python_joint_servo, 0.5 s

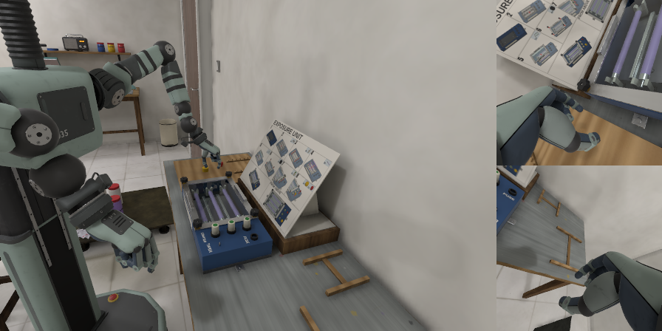R joints 134 55 38 134 50 27 -22, 439 -245 1013, 0 0 -100, 100 0 0, 23, tips 13 15 105, 13 64 106, 6 37 63, -8 34 55. L joints 152 60 -35 123 -13 23 -65, 364 424 903, 0 0 -100, -100 -9 0, 26, tips 13 -13 104, 13 -67 106, 5 -37 62, -8 -34 55. Torso joints 808. Base. Camera 685 -552 1376, -15 90 -42, 98 18 4
right.servo_j([2.338, 0.957, 0.660, 2.345, 0.879, 0.476, -0.390])
right.gripper.move(0.023)
right.move_thumb(0.013, 0.015, 0.105)
right.move_index(0.013, 0.064, 0.106)
right.move_middle(0.006, 0.037, 0.063)
right.move_ring(-0.008, 0.034, 0.055)
left.servo_j([2.654, 1.043, -0.608, 2.149, -0.218, 0.397, -1.136])
left.gripper.move(0.026)
left.move_thumb(0.013, -0.013, 0.104)
left.move_index(0.013, -0.067, 0.106)
left.move_middle(0.005, -0.037, 0.062)
left.move_ring(-0.008, -0.034, 0.055)
torso.move(0.808)
base.move(0.000, 0.000, 0.000)

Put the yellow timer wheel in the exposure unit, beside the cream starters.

right.servo_j([2.339, 0.956, 0.660, 2.345, 0.881, 0.475, -0.389])
right.move_middle(0.006, 0.037, 0.062)
left.servo_j([2.604, 1.128, -0.949, 1.828, -0.584, 0.078, -1.268])
left.move_thumb(0.013, -0.012, 0.105)
left.move_index(0.013, -0.066, 0.106)
left.move_middle(0.005, -0.036, 0.062)
